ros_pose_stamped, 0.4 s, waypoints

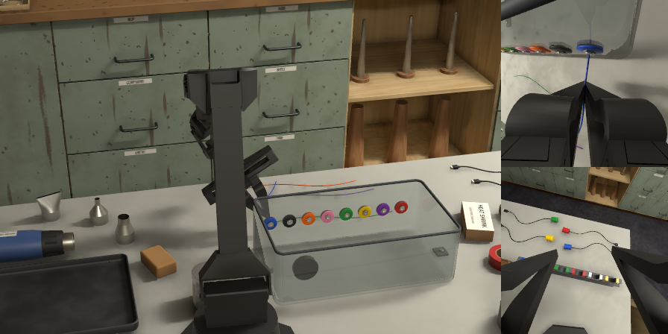R 297 -476 200, 72 2 -69, 16 -98 15, 66. L 383 317 43, -31 -47 -83, 0 87 -49, 0. Camera -869 737 861, 84 -26 -48, -30 -95 0
right_pose: {position: {x: 0.2965, y: -0.4756, z: 0.2001}, orientation: {x: 0.914, y: 0.104, z: 0.390, w: 0.035}}
right_gripper: {position: 0.0660}
left_pose: {position: {x: 0.3834, y: 0.3166, z: 0.0428}, orientation: {x: -0.038, y: -0.956, z: 0.251, w: 0.150}}
left_gripper: {position: 0.0000}

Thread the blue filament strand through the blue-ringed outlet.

right_pose: {position: {x: 0.2962, y: -0.4755, z: 0.2002}, orientation: {x: 0.914, y: 0.104, z: 0.391, w: 0.034}}
left_pose: {position: {x: 0.3721, y: 0.3182, z: 0.0428}, orientation: {x: -0.037, y: -0.956, z: 0.251, w: 0.149}}
